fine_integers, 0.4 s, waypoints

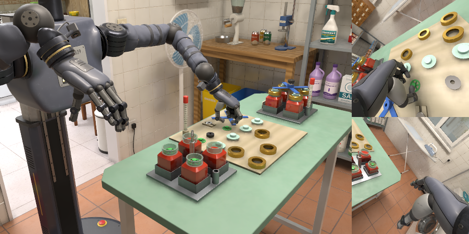R 490 -224 287, 1 0 -100, 94 34 0, 96, tips 15 -12 123, 21 106 124, 4 106 125, -13 107 122, -28 104 102. L 471 424 32, 0 0 -100, -97 -26 0, 12, tips 18 -28 107, 18 -66 108, 7 -43 74, -10 -40 66, -21 -39 59. Base. Camera 990 -634 557, -54 74 -39, 81 59 -1
48954,-22442,28712,18029,25664,35,9600,1493,-1204,12306,2112,10564,12424,395,10632,12533,-1255,10668,12163,-2815,10435,10223,47094,42420,3223,24862,-19130,34,1193,1766,-2769,10694,1754,-6603,10796,667,-4323,7403,-974,-4018,6613,-2110,-3929,5930,0,0,0

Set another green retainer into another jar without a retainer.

48974,-22496,28690,18030,25665,35,9600,1492,-1200,12307,2112,10562,12425,393,10631,12533,-1256,10666,12164,-2816,10434,10224,47064,42808,3095,24902,-19121,22,1183,1764,-2777,10693,1755,-6609,10792,666,-4324,7414,-979,-4036,6644,-2104,-3948,5971,-1,0,5
